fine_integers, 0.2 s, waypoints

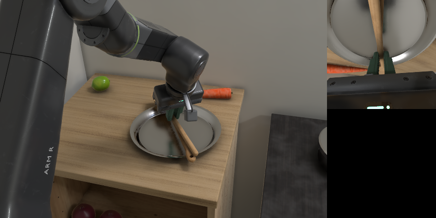R 487 -490 874, 45 -6 -89, 15 99 0, 10. Camera -189 -140 1400, 75 -36 -55, -46 -89 -5
48685,-49046,87407,2053,26673,-427,982

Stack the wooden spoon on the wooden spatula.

48683,-49121,87138,2072,26664,-436,2983
